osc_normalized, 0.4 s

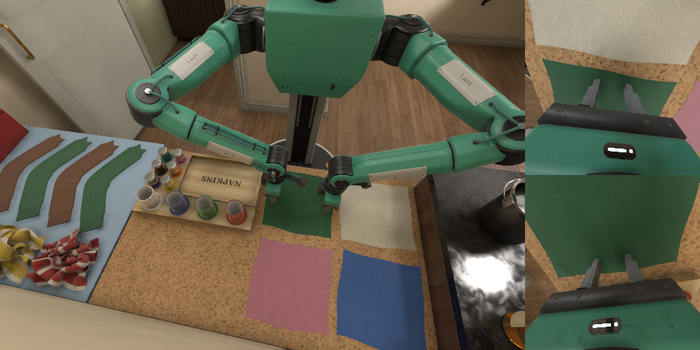R 459 -76 14, 0 1 -100, 100 -4 0, 46. L 467 113 16, 0 0 -100, 100 -5 0, 45. Base. Camera 872 -23 817, -51 -12 -85, -18 98 -3

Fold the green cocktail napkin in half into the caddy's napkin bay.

[0.000, 0.005, -0.008, 0.000, 0.000, 0.000, 0.23, 0.001, 0.001, -0.008, 0.000, 0.000, 0.000, 0.18, 0.000, 0.000, 0.000]
